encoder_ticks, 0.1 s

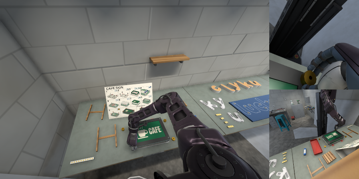R joints 64 38 -117 84 -65 54 64, 324 -145 898, -1 -1 -100, -82 58 0, 23, tips 12 20 104, 20 56 105, 6 55 106, -8 34 54, -18 33 49. Torso joints 880. Base. Head -28 42. Camera 126 -41 1608, 66 -34 -67, -47 -89 0
2772,2480,715,2998,1313,2668,2772,23,12,20,104,20,56,105,6,55,106,-8,34,54,-18,33,49,880,0,0,2048,1732,2525

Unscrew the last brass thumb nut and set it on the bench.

2753,2532,733,3034,1333,2578,2863,20,12,19,104,20,51,105,5,49,106,-8,34,55,-18,33,50,880,0,0,2048,1733,2526
